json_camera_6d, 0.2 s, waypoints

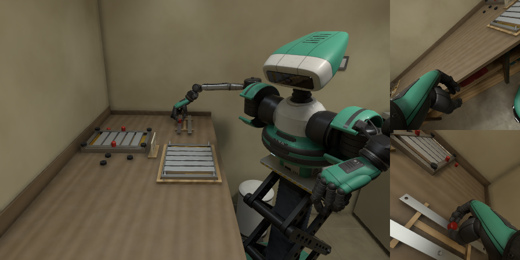R -94 -67 1555, -3 93 38, -100 -2 -4, 18, tips 15 30 124, 24 60 126, 6 65 126, -10 40 66, -21 39 59. L 312 179 582, -2 92 38, 100 0 5, 16, tips 15 -31 125, 23 -61 126, 7 -62 126, -10 -40 66, -21 -39 59. Base. Camera 573, 3 -93 -38
{"right": {"position": [-0.094, -0.067, 1.555], "rotation": [0.033, 0.377, -0.926, -0.999, -0.018, -0.043], "gripper": 0.018, "thumb": [0.015, 0.030, 0.124], "index": [0.024, 0.060, 0.126], "middle": [0.006, 0.065, 0.126], "ring": [-0.010, 0.040, 0.066], "little": [-0.021, 0.039, 0.059]}, "left": {"position": [0.312, 0.179, 0.582], "rotation": [-0.051, -0.384, 0.922, 0.999, -0.005, 0.054], "gripper": 0.016, "thumb": [0.015, -0.031, 0.125], "index": [0.023, -0.061, 0.126], "middle": [0.007, -0.062, 0.126], "ring": [-0.010, -0.040, 0.066], "little": [-0.021, -0.039, 0.059]}, "base": [0.000, 0.000, 0.000]}

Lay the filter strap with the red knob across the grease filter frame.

{"right": {"position": [-0.094, -0.067, 1.555], "rotation": [0.033, 0.377, -0.925, -0.999, -0.018, -0.043], "gripper": 0.014, "thumb": [0.015, 0.033, 0.124], "index": [0.023, 0.058, 0.125], "middle": [0.006, 0.065, 0.125], "ring": [-0.010, 0.040, 0.066], "little": [-0.021, 0.039, 0.058]}, "left": {"position": [0.312, 0.179, 0.582], "rotation": [-0.051, -0.384, 0.922, 0.999, -0.005, 0.054], "gripper": 0.016, "thumb": [0.015, -0.031, 0.125], "index": [0.023, -0.061, 0.126], "middle": [0.007, -0.062, 0.126], "ring": [-0.010, -0.040, 0.066], "little": [-0.021, -0.039, 0.058]}, "base": [0.000, 0.000, -0.001]}
